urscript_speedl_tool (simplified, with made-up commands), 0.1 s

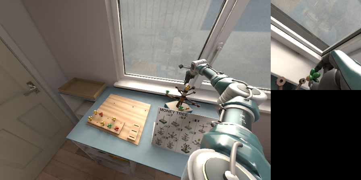R 443 457 654, 2 100 -2, 37 1 93, 9, tips 15 31 124, 15 66 125, 7 44 63, -10 43 56, -22 42 51. Base. Head -30 40. Camera 1618, 0 64 76, 100 0 0

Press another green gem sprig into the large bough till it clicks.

speedl(in_tool([-0.040, 0.048, 0.152, -0.01, 0.01, 0.33]), a=5)
rq_move(255)
set_thumb([0.000, 0.000, 0.000])
set_index([0.000, 0.000, 0.000])
set_middle([0.000, 0.000, 0.000])
set_ring([0.000, 0.000, 0.000])
set_little([0.000, 0.000, 0.000])
set_base([0.000, 0.000, 0.00])
set_head([0.00, 0.00])
